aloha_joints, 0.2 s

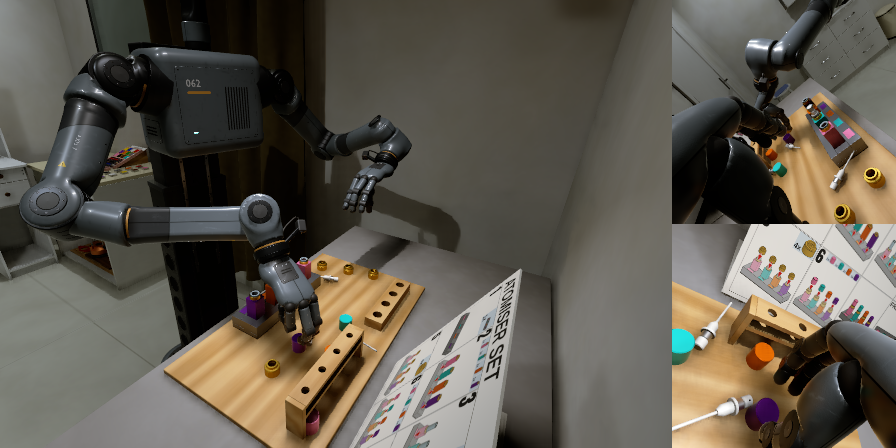R joints 23 40 -51 105 7 -73 73, 565 -147 64, 1 0 -100, 98 -20 1, 37, tips 17 20 123, 26 74 125, 6 74 125, -13 40 66. L joints 0 47 0 120 98 -77 -56, 447 193 181, 5 -34 -94, -12 93 -35, 96, tips 17 13 122, 29 -106 123, 6 -107 125, -18 -107 121. Torso joints 705. Camera 925 -482 493, -58 70 -40, 76 65 4
[0.004, 0.814, -0.003, 2.098, 1.719, -1.350, -0.980, 1.00, 0.017, 0.013, 0.122, 0.029, -0.106, 0.123, 0.006, -0.107, 0.125, -0.018, -0.107, 0.121, 0.407, 0.698, -0.897, 1.835, 0.127, -1.279, 1.268, 0.39, 0.017, 0.020, 0.123, 0.026, 0.074, 0.125, 0.006, 0.074, 0.125, -0.013, 0.040, 0.066, 0.705]

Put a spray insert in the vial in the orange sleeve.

[0.004, 0.813, -0.003, 2.098, 1.719, -1.350, -0.980, 1.00, 0.017, 0.013, 0.122, 0.029, -0.106, 0.123, 0.006, -0.107, 0.125, -0.018, -0.107, 0.121, 0.402, 0.690, -0.905, 1.814, 0.116, -1.261, 1.271, 0.38, 0.017, 0.020, 0.123, 0.026, 0.073, 0.125, 0.006, 0.073, 0.125, -0.013, 0.040, 0.066, 0.705]
